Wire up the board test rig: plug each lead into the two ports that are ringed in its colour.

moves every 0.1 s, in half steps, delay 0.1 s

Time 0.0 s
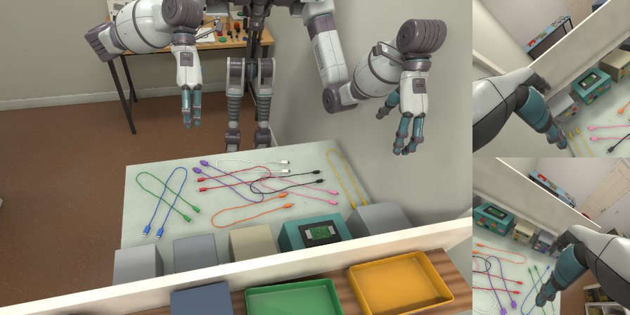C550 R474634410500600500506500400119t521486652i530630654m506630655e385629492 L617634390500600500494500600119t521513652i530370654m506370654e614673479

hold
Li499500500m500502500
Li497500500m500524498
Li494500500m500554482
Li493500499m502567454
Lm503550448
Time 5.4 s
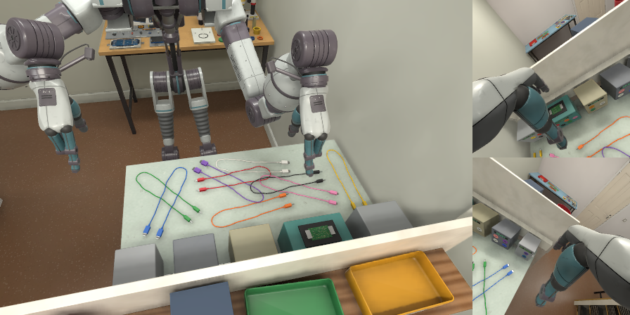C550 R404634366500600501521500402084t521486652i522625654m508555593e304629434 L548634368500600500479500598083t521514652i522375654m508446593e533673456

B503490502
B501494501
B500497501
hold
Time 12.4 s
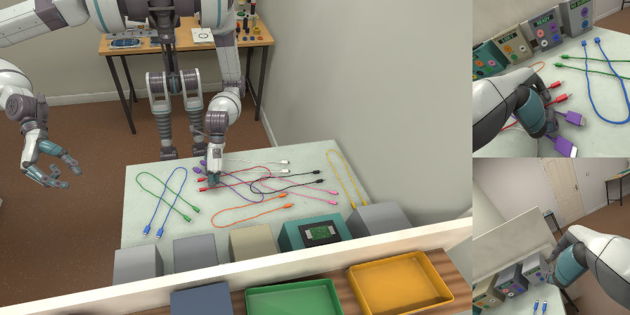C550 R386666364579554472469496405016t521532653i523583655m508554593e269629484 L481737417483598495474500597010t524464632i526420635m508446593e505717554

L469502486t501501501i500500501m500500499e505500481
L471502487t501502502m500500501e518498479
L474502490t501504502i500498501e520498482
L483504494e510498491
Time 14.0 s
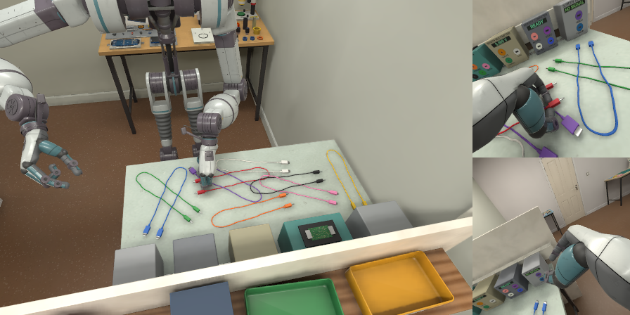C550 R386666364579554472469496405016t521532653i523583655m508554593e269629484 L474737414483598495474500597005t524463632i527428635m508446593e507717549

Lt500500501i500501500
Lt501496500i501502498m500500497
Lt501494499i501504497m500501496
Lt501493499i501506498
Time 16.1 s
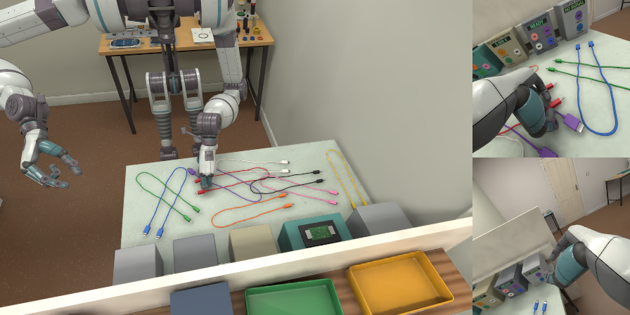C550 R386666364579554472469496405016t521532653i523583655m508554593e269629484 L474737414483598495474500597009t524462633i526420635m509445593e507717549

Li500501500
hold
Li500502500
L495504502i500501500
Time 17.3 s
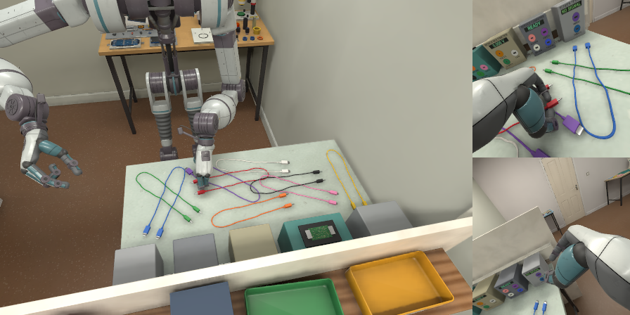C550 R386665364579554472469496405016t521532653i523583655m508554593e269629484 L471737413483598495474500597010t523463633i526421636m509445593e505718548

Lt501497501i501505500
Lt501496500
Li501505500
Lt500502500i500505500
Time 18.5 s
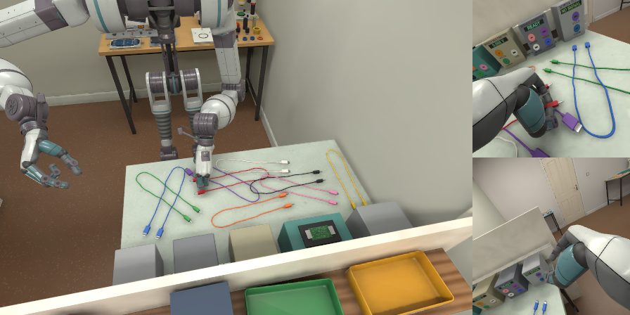C550 R386665364579554472469496405016t521532653i523583655m508554593e269629484 L471737414483598495474500597000t524459632i528431634m509446588e505718548

Lt501494499m500500496
Li500505498m500500496
Lm500500496
Lm500500498
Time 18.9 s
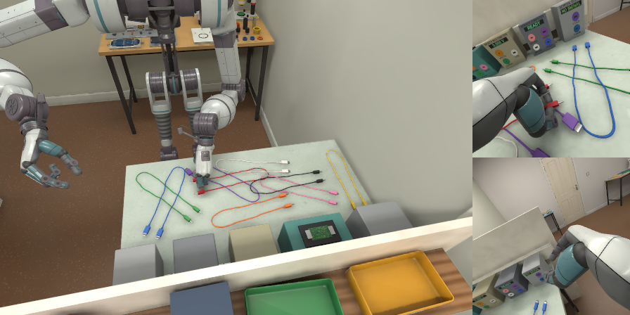C550 R386665364579554472469496405016t521532653i523583655m508554593e269629484 L471737414483598495474500597000t524459632i527431634m509446582e505718548

Lt500498500i500499500m500500503
Lt500503501i499493501m500500508
Lt500505501i499490501m500498509
Lt500506502i499490501m500499508
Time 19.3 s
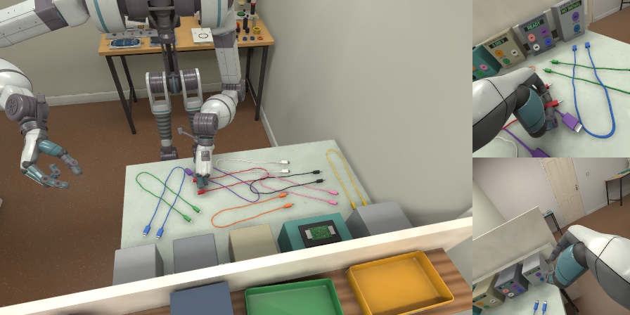C550 R386665364579554472469496405016t521532653i523583655m508554593e269629484 L471737414483598495474500597002t524459632i527427635m509446586e505718548

Lt500506502i499492501m500500505
Lt500505502i499494501
Lt500505502i499495501
L502504501
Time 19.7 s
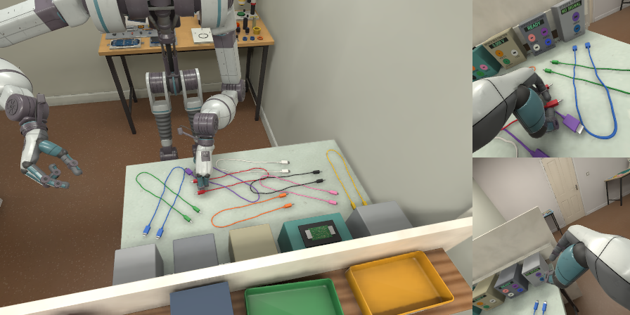C550 R386666364579554472469496405016t521532653i523583655m508554593e269629484 L471737413483598495474500597010t524463632i526419635m509446593e505718548

L507504503i499498501
L515502506t499504502
L523502507
L525502507i500501501
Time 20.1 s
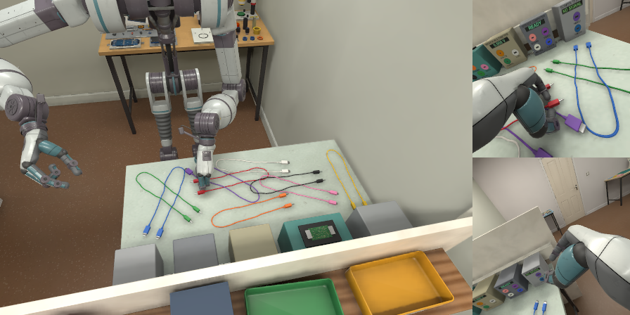C550 R386666364579554472469496405016t521532653i523583655m508554593e269629484 L472737414483598495474500597013t525465633i525417635m509446593e505718548

L523504507t498501501
L515504506i500502500
L502504501
L491504496t498500501i500501500
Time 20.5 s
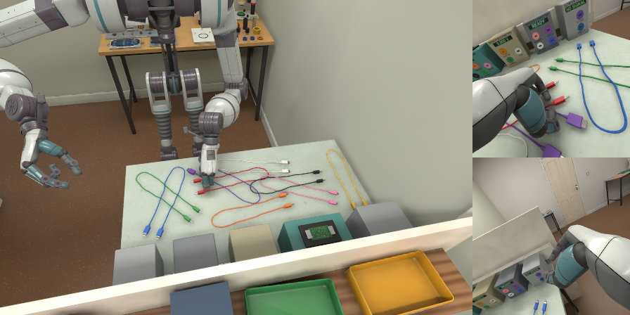C550 R386665364579554472469496405016t521532653i523583655m508554593e269629484 L476737415483598495474500597013t525465634i526418636m509446593e508717550

L481504493t498500501i500501500
L479504494
L477504493t500500501
L481506495t501500501
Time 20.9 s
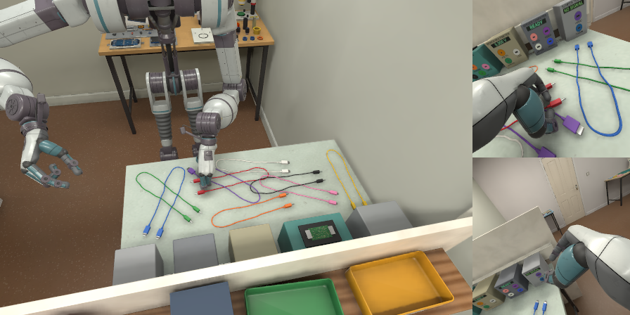C550 R386665364579554472469496405016t521532653i523583655m508554593e269629484 L473737414483598495474500597011t522464633i526419636m509446593e506718549

L488506498
L496508500t502500502
Lt502501501i500502499
Lt502497501i501505500
Li501505500
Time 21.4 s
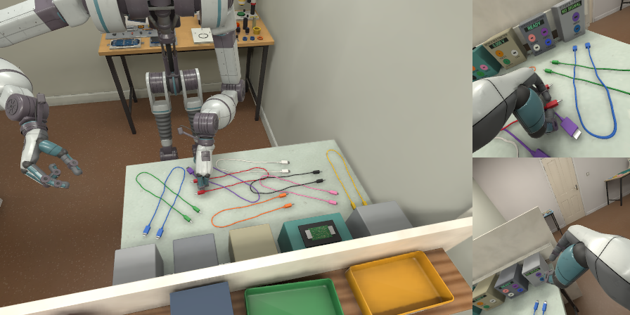C550 R386665364579554472469496405016t521532653i523583655m508554593e269629484 L471737414483598495474500597010t522463633i526420635m509446593e504718548

Li501505500
Lt501503501i500505500
Li500505500
Li500505500
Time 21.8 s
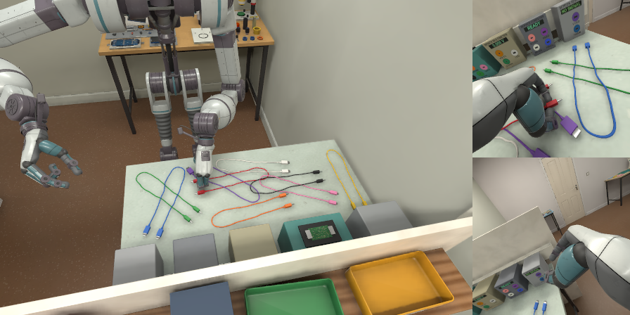C550 R386665364579554472469496405016t521532653i523583655m508554593e269629484 L471737414483598495474500597005t523461633i527426635m509446593e504718548

Li500505500
Lt501500500i500501499
Lt501496500i500502499m500500498
Lt502493499i501504498m500501496
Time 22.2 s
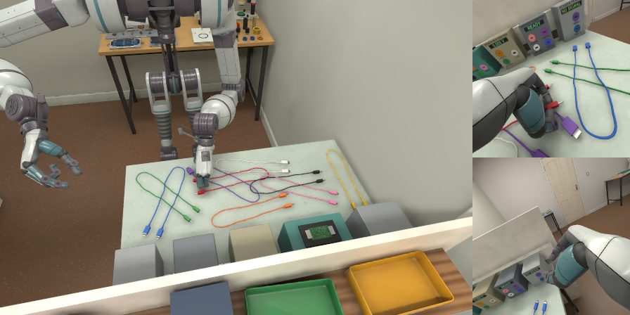C550 R386666364579554472469496405016t521532653i523583655m508554593e269629484 L471737413483598495474500597004t523463632i527431635m509446593e504718548

Lt502493499i501505498
Lt501494499i501506498m500500496
Lt501494499m500500496
Lm500500496
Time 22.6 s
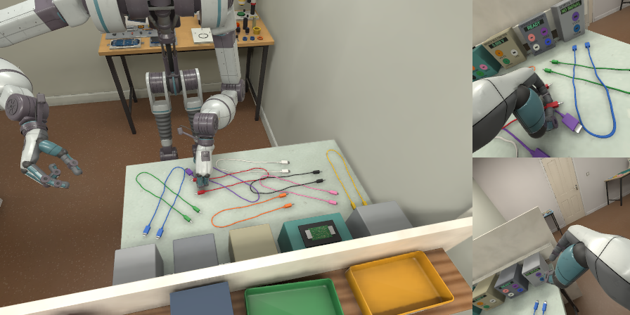C550 R386665364579554472469496405016t521532653i523583655m508554593e269629484 L471737414483598495474500597001t524460632i528432634m509446589e504718548

Lt501493498i501506497m500500496
Lm500500496
Lm500500496
Lt502493499
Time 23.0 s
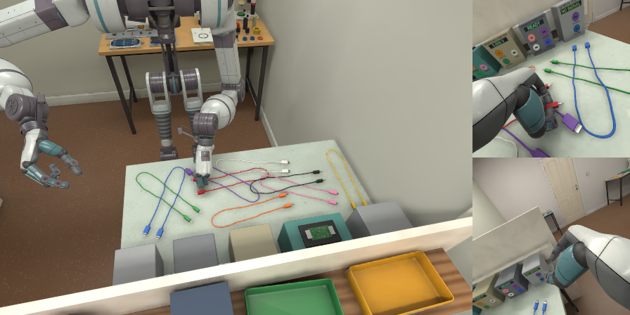C550 R386665364579554472469496405016t521532653i523583655m508554593e269629484 L471737414483598495474500597000t523460632i528432635m509446584e504718548

Lt501496500i500501499m500500502
Lt501500501i499494500m500500508
Lt501503501i499489500
Li499490500m500499508
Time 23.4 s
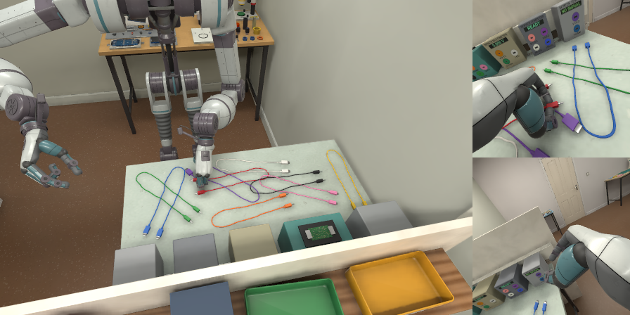C550 R386665364579554472469496405016t521532653i523583655m508554593e269629484 L471737414483598495474500597001t523460632i527430635m509446584e504718548

Lt501504502i499492501m500499505
Li499495501
Lt501504502i499496501
Lt501504502
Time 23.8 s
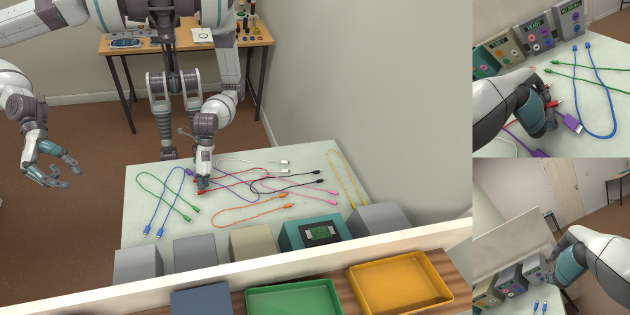C550 R386665364579554472469496405016t521532653i523583655m508554593e269629484 L471737413483598495474500597008t524461632i526420635m509445592e504718548

L500504500
L500502500
Lt500503503i500499501
L499502502i500500501
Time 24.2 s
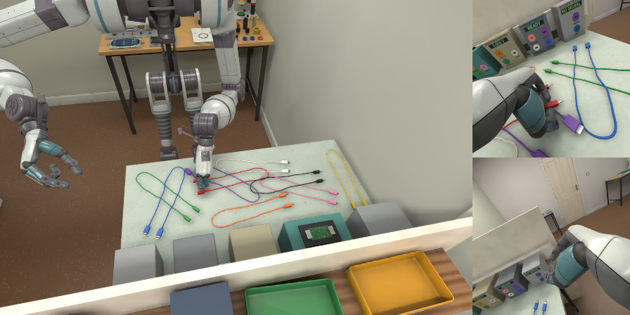C550 R386666364579554472469496405016t521532653i523583655m508554593e269629484 L471737413483598495474500597010t525463633i526418635m509445593e504718548

Li500501501
Li500502500
Li500502500
L497504501
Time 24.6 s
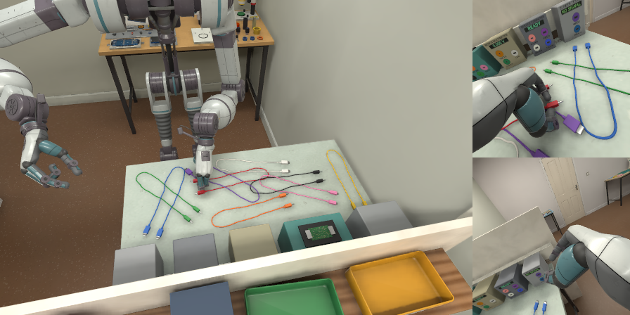C550 R386665364579554472469496405016t521532653i523583655m508554593e269629484 L471737413483598495474500597009t525463634i526419636m509445593e504718548

L496504500
L493504502i500501499
L491504501t500503501
L493506502
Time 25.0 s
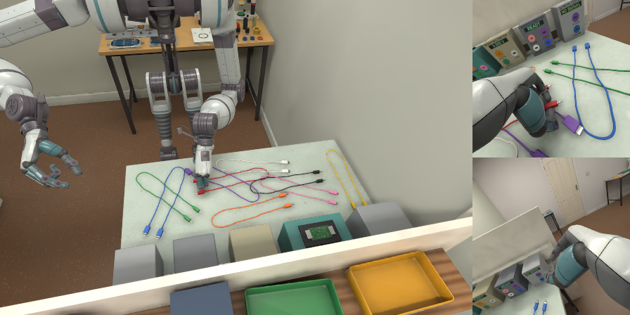C550 R386665364579554472469496405016t521532653i523583655m508554593e269629484 L470737413483598495474500597009t524463634i526421635m509445593e504718548

L496508500
hold
Lt500498501i500503501
Lt501496500i501505500
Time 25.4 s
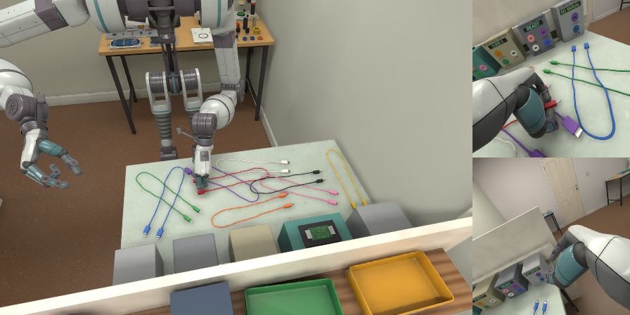C550 R386665364579554472469496405016t521532653i523583655m508554593e269629484 L470737413483598495474500597009t524463633i526421635m509445593e503718548

hold
Lt501502500i501505500
Li500505500
Lt500503501
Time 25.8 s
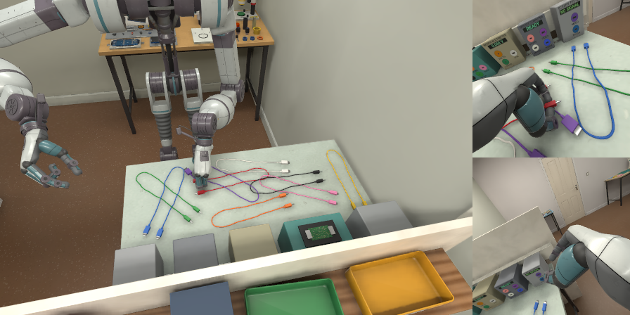C550 R386665364579554472469496405016t521532653i523583655m508554593e269629484 L469737413483598495474500597004t524461632i527427635m509445593e503718548

Li500505500
Lt500499501i500501500
Lt501496499i501503498m500500497
Lt501493498i501506497m500501496
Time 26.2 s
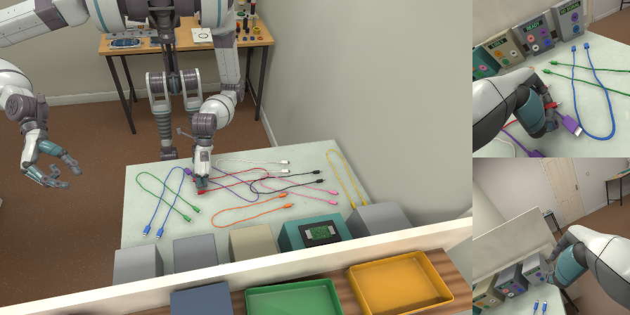C550 R386666364579554472469496405016t521532653i523583655m508554593e269629484 L469737413483598495474500597003t524462632i527430635m509445593e503718548

hold
Lt501494499m500500496
Lt501493499i501505498m500500496
Lm500500496
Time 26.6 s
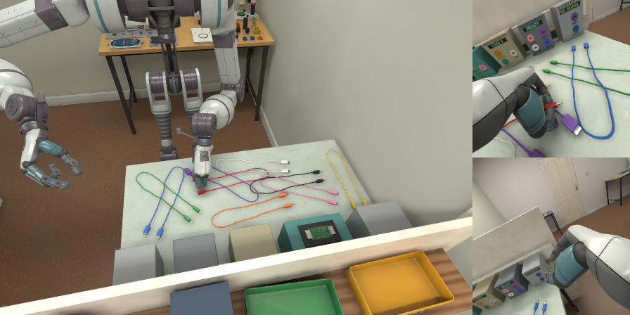C550 R386665364579554472469496405016t521532653i523583655m508554593e269629484 L469737413483598495474500597001t524460632i528432634m509446588e503718548

Li501506498m500500496
L500502500m500500496
L502490501t501493498m500500496
L504474501m500500496
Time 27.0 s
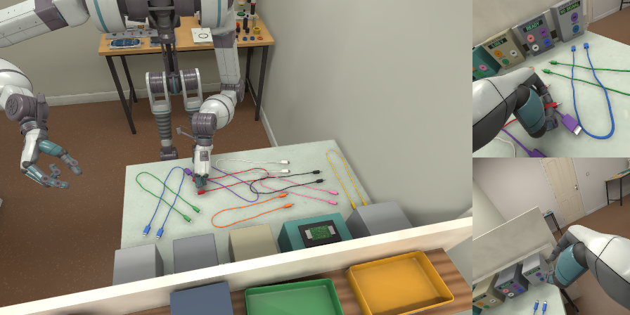C550 R386665364579554472469496405016t521532653i523583655m508554593e269629484 L469737414483598495474500597000t524460632i527432635m509446583e503718548

L515458510500508500500t501493498m500499497
L526450521500516500500t501495499i501504498
L541454528500526500500t501496499m500499500
L546460532500534500500t501495498i501505498
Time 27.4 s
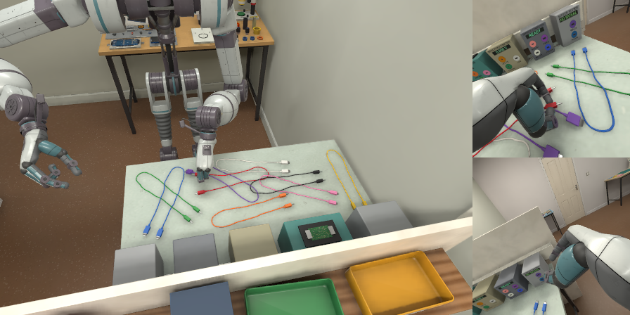C550 R386665364579554472469496405016t521532653i523583655m508554593e268629484 L473729416483598496481500598001t524460633i528432635m509445579e508717547

L551468534502540501500t501494498
L552470537502540501500i501506497m500500499
L552472537501540503500t501492498i501507497
L552474537501540503500t501492497i501508496
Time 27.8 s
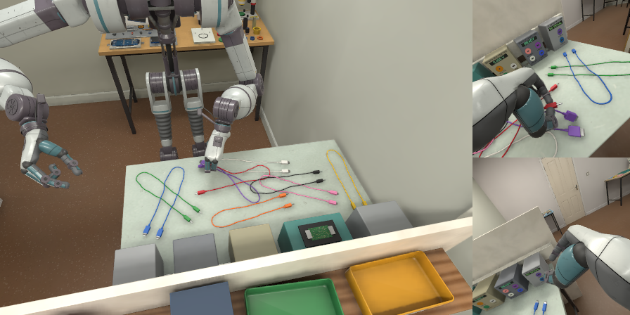C550 R386665364579554472469496405016t521532653i523583655m508554593e269629484 L483722423484599501507500600001t524460633i528432636m509445579e528711549

L552474537501540503500
L555474536501540503500t501491497
L555476536502542501500
L558480532502542501500
